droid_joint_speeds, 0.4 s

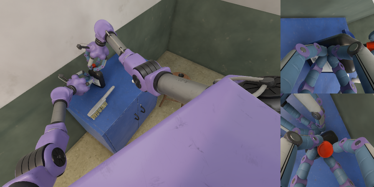R joints 53 2 40 57 -98 79, 811 -173 193, 21 42 -89, 64 -74 -20, 24, tips 0 -26 179, 16 12 174, -16 18 172, -23 -18 176. L joints 39 -15 32 68 -40 122, 806 -115 110, 59 -68 -44, 47 -16 87, 7, tips 0 14 176, 12 -1 177, -1 -13 177, -12 0 177. Camera 79 -41 839, 47 -33 -82, -57 -82 0

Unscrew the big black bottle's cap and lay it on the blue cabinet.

[-0.08, -0.03, 0.19, -0.06, -0.08, 0.33, 0.77, 0.000, -0.051, 0.009, 0.070, 0.000, 0.021, 0.007, 0.065, 0.022, -0.058, 0.005, 0.013, 0.00, 0.00, 0.00, 0.00, 0.00, 0.00, 1.00, 0.000, -0.051, -0.033, -0.070, -0.001, -0.055, -0.002, 0.073, -0.057, 0.070, 0.000, -0.052]
